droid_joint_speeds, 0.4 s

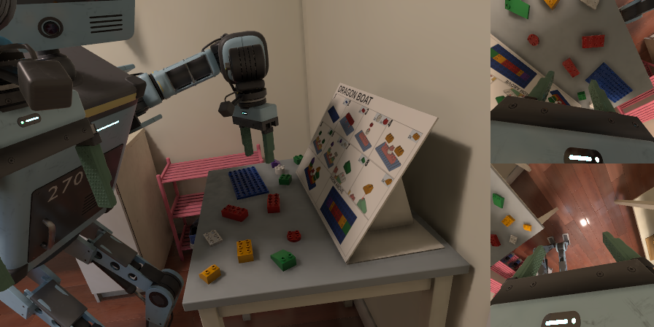R joints 13 133 35 112 129 -81 40, 443 -303 282, 0 0 -100, 0 -100 0, 110. L joints 142 38 -100 107 -76 87 -57, 494 162 164, -1 1 -100, -83 56 1, 67. Torso joints 289. Base. Camera 709 -466 423, -35 86 -39, 94 31 -15

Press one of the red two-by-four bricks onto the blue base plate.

[0.00, 0.00, 0.00, 0.00, 0.00, 0.00, 0.00, 0.00, -0.21, 0.09, -0.28, 0.02, -0.29, -0.34, 1.36, 0.55, 0.002, 0.000, 0.000, 0.000]
